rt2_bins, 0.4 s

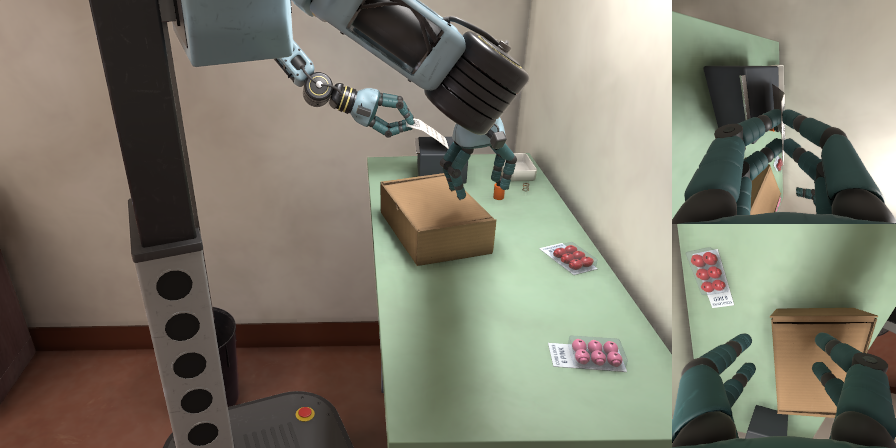R 443 -95 137, 9 -1 -100, -99 10 -9, 66, tips 18 -41 131, 19 40 131, -19 41 131, -19 -41 131. L 469 270 137, 87 -36 -35, 32 -13 94, 0, tips 18 4 130, 19 -8 130, -19 -7 130, -19 5 130. Base. Camera -101 -964 600, 26 84 -48, 95 -32 -4

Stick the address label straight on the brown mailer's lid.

0 128 128 128 128 128 128 104 128 128 128 128 128 128 128 128 128 128 128 128 107 76 134 127 127 143 255 128 128 128 128 128 128 128 128 128 128 128 128 128 128 128
